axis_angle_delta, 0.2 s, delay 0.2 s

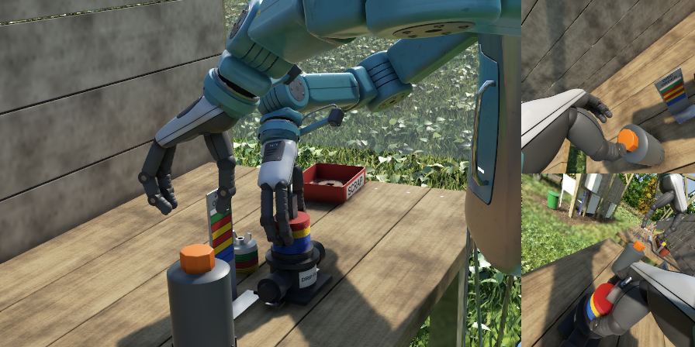R 409 2 99, -19 7 -98, 24 97 3, 56, tips 14 11 124, 21 82 126, 4 81 125. L 493 232 224, 0 0 -100, -99 14 0, 52, tips 15 -13 124, 21 -80 126, 4 -80 125. Base. Camera 264 1024 509, 17 -94 -30, -98 -17 -5

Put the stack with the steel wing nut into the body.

right position: 0.0 0.0 1.1; gripper: 6.5; thumb: 0.1 -0.6 0.0; index: 0.0 0.7 0.0; middle: 0.0 0.7 0.0
left position: 0.0 0.0 0.0; gripper: 5.2; thumb: 0.0 0.0 0.0; index: 0.0 0.0 0.0; middle: 0.0 0.0 0.0
base: 0.0 0.0 0.0
